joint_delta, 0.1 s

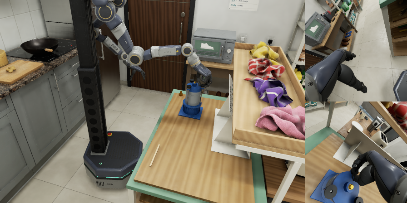R joints -11 35 19 64 -18 -61 13, 640 -227 1030, 0 1 -100, 95 -30 0, 18, tips 11 30 124, 24 61 125, 6 64 125, -9 40 60, -21 39 54. L joints 2 -39 12 80 35 -5 -26, 191 290 797, 0 0 -100, -96 -29 0, 96, tips 15 12 123, 21 -106 124, 4 -106 125, -13 -107 122, -28 -104 102. Torso joints 815. Base. Camera 369 -1440 1655, -2 85 -53, 100 4 2

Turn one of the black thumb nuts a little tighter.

R463521508471368464714485t509528490i497489496m499485493r500501497l500501498 L500499500500500501500500 B500500500
